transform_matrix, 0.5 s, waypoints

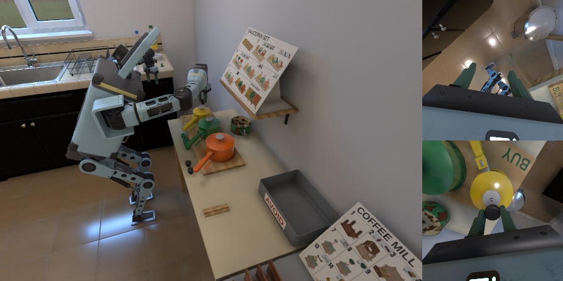R 586 27 919, 1 0 -100, -60 80 -1, 32. L 300 424 935, -1 0 -100, 66 -75 -1, 70. Base. Camera 230 -1246 1602, 24 75 -62, 95 -31 -1
right matrix: -0.797 -0.604 0.007 0.586 -0.604 0.797 -0.004 0.027 -0.003 -0.008 -1.000 0.919; gripper: 0.032
left matrix: 0.749 0.662 -0.011 0.300 0.662 -0.749 0.004 0.424 -0.005 -0.010 -1.000 0.935; gripper: 0.070
base: 0.000 0.000 0.000

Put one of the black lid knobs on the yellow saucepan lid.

right matrix: -0.798 -0.603 0.007 0.573 -0.603 0.798 -0.004 0.018 -0.004 -0.007 -1.000 0.907; gripper: 0.000
